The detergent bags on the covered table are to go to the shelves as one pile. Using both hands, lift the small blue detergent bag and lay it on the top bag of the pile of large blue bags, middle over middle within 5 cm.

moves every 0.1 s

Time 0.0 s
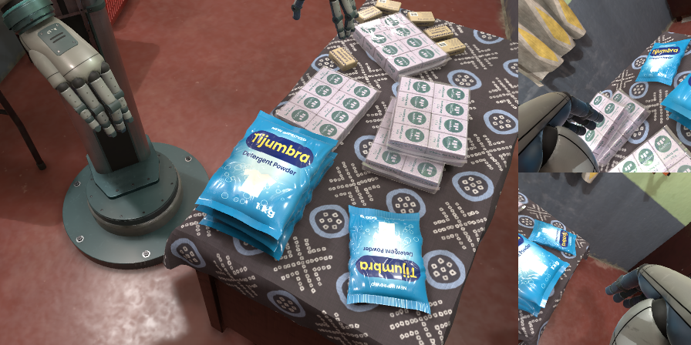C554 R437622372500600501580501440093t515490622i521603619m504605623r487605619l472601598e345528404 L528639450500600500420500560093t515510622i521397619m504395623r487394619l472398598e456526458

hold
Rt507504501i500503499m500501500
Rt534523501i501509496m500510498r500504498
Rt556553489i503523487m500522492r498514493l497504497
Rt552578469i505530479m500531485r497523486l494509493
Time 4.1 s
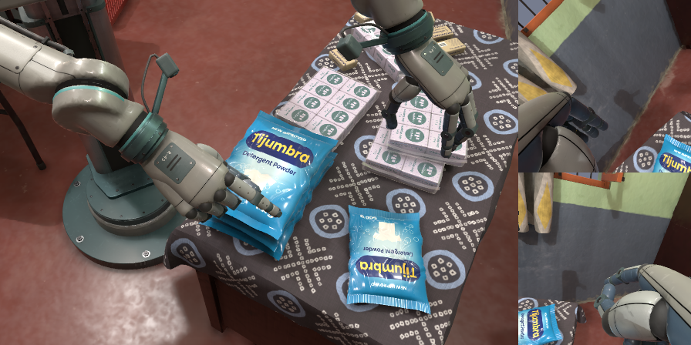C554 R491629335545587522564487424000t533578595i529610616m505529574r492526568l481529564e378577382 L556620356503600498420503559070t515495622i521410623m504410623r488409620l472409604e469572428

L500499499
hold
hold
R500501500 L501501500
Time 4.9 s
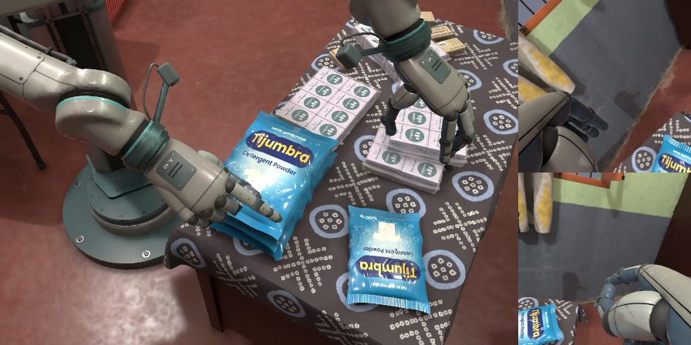C554 R491632335545586522564486424000t533578595i529610616m505529574r492526568l481529564e377581381 L556624356503600498420504559070t515495622i521410623m504410623r488409620l472409604e469576428

R500521500e500521500 L500521500e500521500
R500524500e500524500 L500525500e500524499
R500528500e501526500 L500528500e500525499
R500528500e501526500 L500528500e500525499
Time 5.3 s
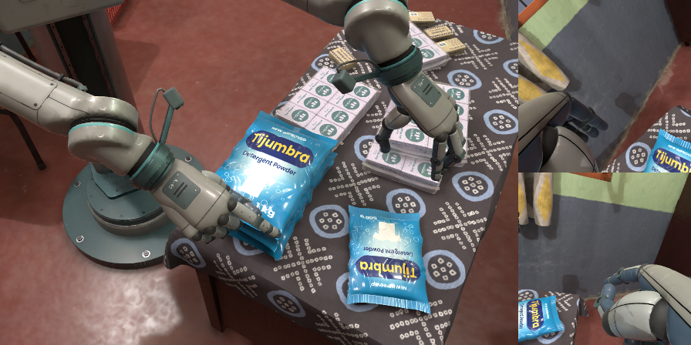C554 R491643335545586522564486424000t533578595i529610616m505529574r492526568l481529564e378591381 L556635356503600498420504559070t515495622i521410623m504410623r488409620l472409604e469586428

R500525500e501524500 L500525500e500524500
R500522500e500522500 L500523500e501522500
R500522500e500522500 L500522500e501522500
R500520500e500521500 L500520500e500521500
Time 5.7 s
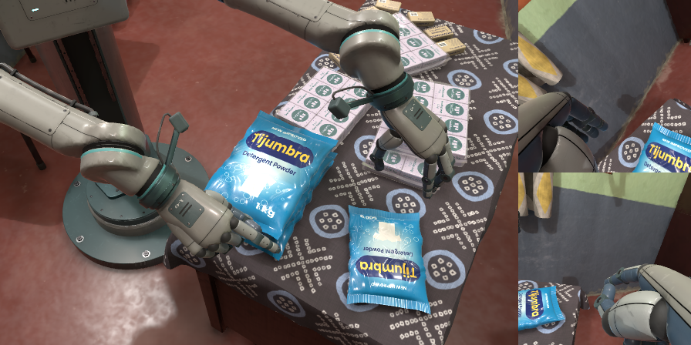C554 R491653335545586522564486424000t533578595i529610616m505529574r492526568l481529564e378601381 L556644356503600498420504559070t515495622i521410623m504410623r488409620l472409604e469596428

R500521500e500522500 L500521500e500522500
R500522500e500522500 L500522500e500523500
R500523500e500522500 L500522500e500523500
R500522500e500522500 L500523500e500522500
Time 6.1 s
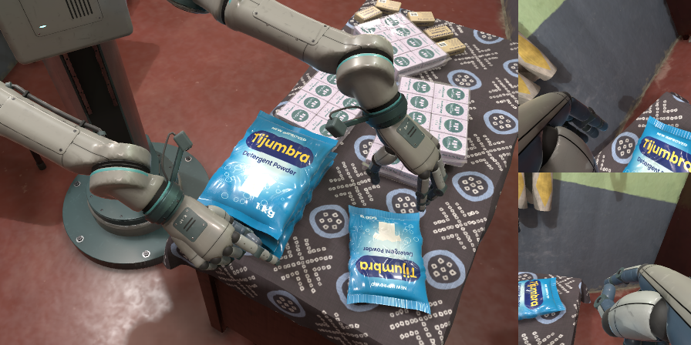C554 R491663335545586522564486424000t533578595i529610616m505529574r492526568l481529564e378611381 L556655356503600498420504559070t515495622i521410623m504410623r488409620l472409604e469606428

R500522500e500522500 L500522500e500522500
R500522500e500523500 L500522500e500522500
R500522500e500523500 L500522500e500522500
R500522499e500522500 L500522500e500522500
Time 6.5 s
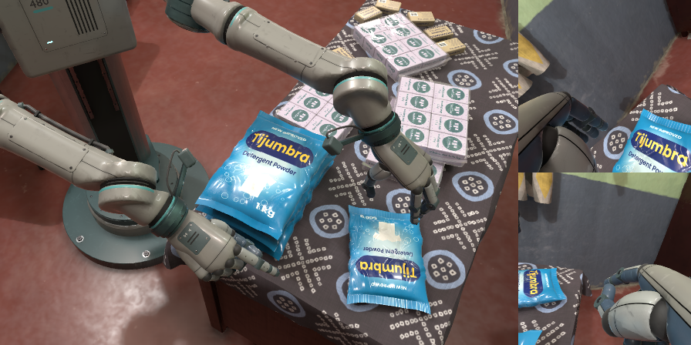C554 R491672335545586522564486424000t533578595i529610616m505529574r492526568l481529564e378621381 L556664356503600498420504559070t515495622i521410623m504410623r488409620l472409604e469615428

R500522500e500521500 L500522500e500522500
R500521500e500521500 L500521500e500522500
R500520500e500521500 L500521500e500521500
R500521500e500522500 L500522500e500521500
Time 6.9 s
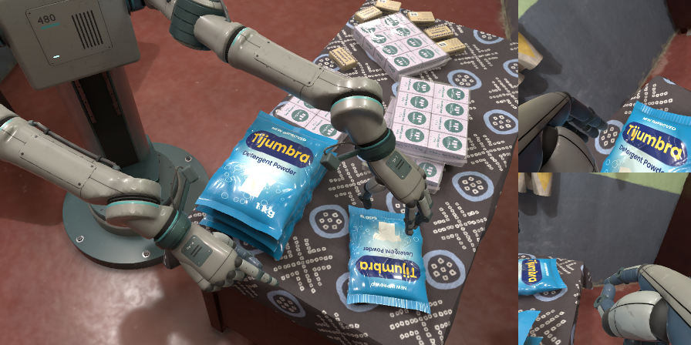C554 R491682335545586522564486424000t533578595i529610616m505529574r492526568l481529564e378630381 L556674356503600498420504559070t515495622i521410623m504410623r488409620l472409604e469625428

R500521500e500521500 L500521500e500521500
R500521500e500521500 L500521500e500521500
R500520500e500521500 L500520500e500521500
R500517500e500519500 L500516500e501519501
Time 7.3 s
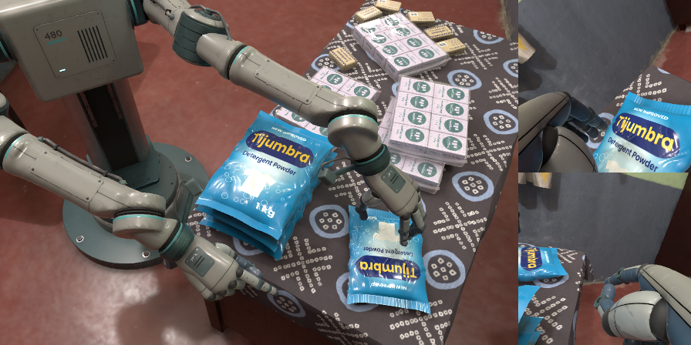C554 R491692335545586522564486424000t533578595i529610616m505529574r492526568l481529564e378640381 L556683356503600498420504559070t515495622i521410623m504410623r488409620l472409604e469634428

R500512500e500515500 L500512500e501516501
R500507500e500509500 L500507501e500510500
R500503500e500503500
Re500500500
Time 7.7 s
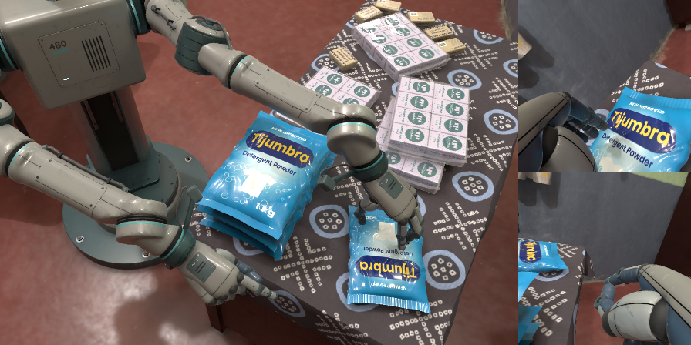C554 R491695335545586522564486424000t533578595i529610616m505529574r492526568l481529564e378644381 L556687356503600498420504559070t515495622i521410623m504410623r488409620l472409604e469639428

hold
hold
hold
L501511499
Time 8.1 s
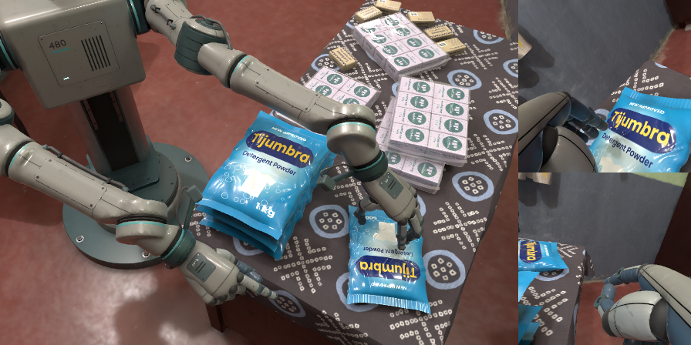C554 R491695335545586522564486424000t533578595i529610616m505529574r492526568l481529564e378644381 L556687356503600498420504559070t515495622i521410623m504410623r488409620l472409604e469638428

L501521498500500499500
L502524497
L501519497499500499500
L501518499
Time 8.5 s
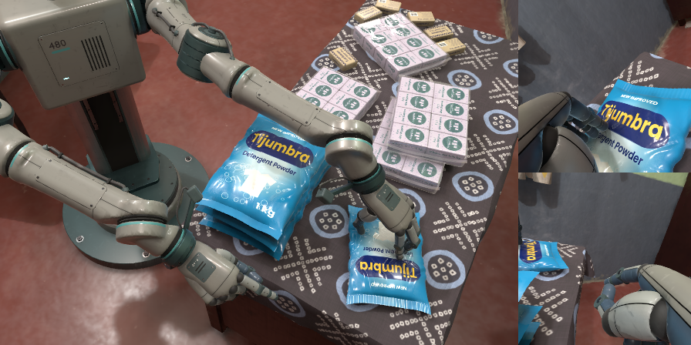C554 R491695335545586522564486424000t533578595i529610616m505529574r492526568l481529564e378644381 L556695355504600497420505559071t515495622i521410623m504410623r488409620l472409604e470643428

L499517499
L495516498500503501500
L490513497501508501500
L483512494501513501500
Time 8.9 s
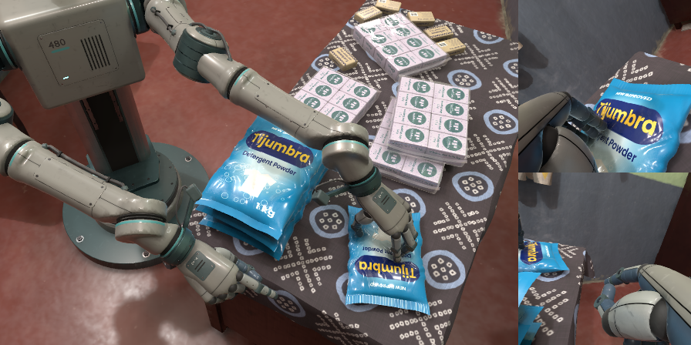C554 R491695335545586522564486424000t533578595i529610616m505529574r492526568l481529564e378644381 L555697355506600497423506563070t515494622i520408622m503409623r487409620l472409604e468642427

L476511491500516502500
L473510489500518503500i502503501m501502501r501502500
L472510489501519502500t502503501m502503501
L472510490501518502500t504503501i503503501r501504500e500489502
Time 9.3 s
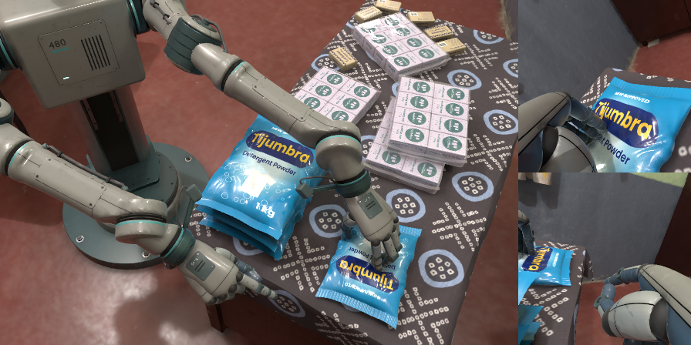C554 R491695335545586522564486424000t533578595i529610616m505529574r492526568l481529564e377644381 L548698352505600496438507578070t512493622i519408622m503408623r487408619l472409604e465636427

L472509489500518503500t505504501i503503501
L472509490500519503500t506502500i503502500m502501500r500505500l500503501
L472509490501519503500t505495500i501503501m501501500l500504501
L472509490501518503500t505490500i501505501m501502500
